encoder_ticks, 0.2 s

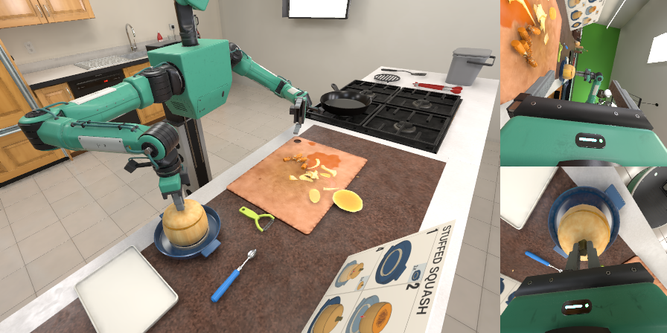R joints 88 90 -87 108 90 -91 -27, 451 -561 137, 0 0 -100, -70 71 0, 14. L joints 37 44 -50 112 124 -27 -155, 555 37 160, 24 -97 -1, 0 -1 100, 110. Torso joints 693. Base. Camera 905 -860 618, -45 67 -59, 85 52 -6
3048,3077,1062,3272,3075,1013,1737,14,2470,2546,1481,3318,3454,1742,280,110,693,0,0,2048

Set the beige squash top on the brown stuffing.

3041,3077,1059,3273,3072,1024,1738,0,2470,2546,1481,3318,3455,1742,279,110,693,0,0,2048
